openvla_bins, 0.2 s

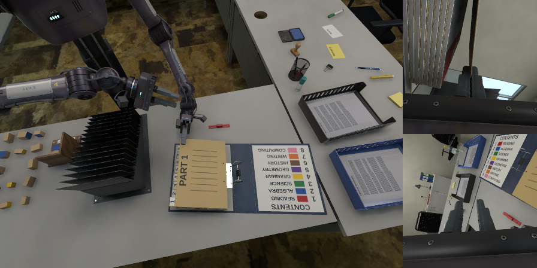R -92 -113 646, 94 25 24, -34 76 55, 22. L -82 39 874, -7 88 -46, 11 -45 -88, 1. Base. Camera 1616, -5 -45 -89

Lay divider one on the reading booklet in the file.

127 128 129 124 125 125 50 128 128 128 128 128 128 0 128 128 128
